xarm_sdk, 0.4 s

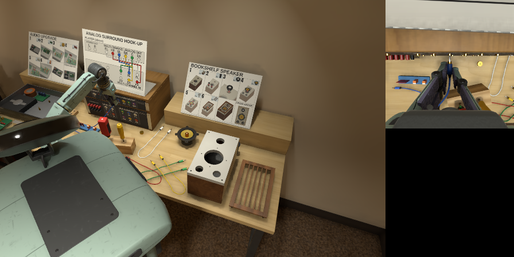R 707 -439 1006, 13 -23 -97, -87 -49 0, 11. Base. Camera -506 -9 1921, 56 -47 -68, -64 -76 1
arm.set_servo_cartesian([707.0, -439.3, 1005.6, 180.0, -15.0, -60.7])
arm.set_gripper_position(80)
base.move(0.0, 0.0, 0.0)

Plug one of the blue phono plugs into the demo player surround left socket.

arm.set_servo_cartesian([709.2, -444.0, 1005.5, 180.1, -15.1, -60.7])
arm.set_gripper_position(0)
